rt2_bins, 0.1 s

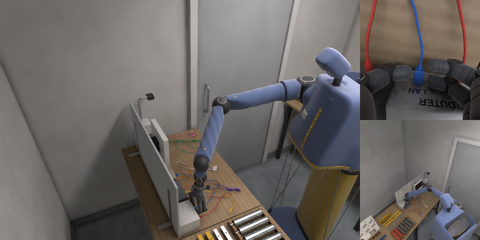R 841 190 40, 9 3 -100, -40 92 -1, 24, tips 0 -24 159, 15 22 160, -15 23 160. Base. Camera 974 1208 1389, -4 -83 -56, -100 7 -3

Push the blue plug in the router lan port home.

0 128 128 127 128 128 128 220 128 130 128 128 126 128 128 126 128 128 128 128
